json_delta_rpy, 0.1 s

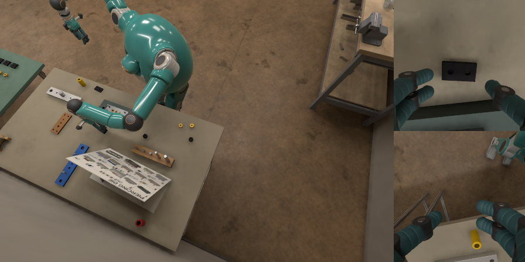R 290 -368 1069, 0 0 -100, -34 94 0, 40, tips 0 -29 145, 12 28 146, -12 28 146. L 509 128 910, -1 0 -100, 34 -94 0, 61, tips 0 40 145, 12 -39 146, -12 -39 147. Base. Camera 337 903 1983, -23 -33 -92, -79 61 -2

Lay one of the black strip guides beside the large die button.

{"left": {"position": {"x": -0.5, "y": 0.0, "z": -5.5}}}
